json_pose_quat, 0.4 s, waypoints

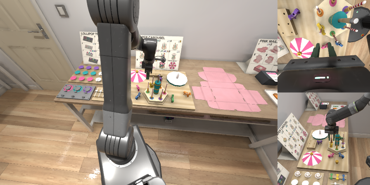R 415 -313 167, 1 0 -100, -89 46 -1, 27. Camera -98 -31 685, 59 -24 -77, -38 -92 0
{"arm": {"position": [0.415, -0.313, 0.167], "rotation": [0.004, -0.519, 0.855, -0.001], "gripper": 0.027}}

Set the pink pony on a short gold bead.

{"arm": {"position": [0.428, -0.279, 0.142], "rotation": [0.002, -0.243, 0.970, -0.002]}}
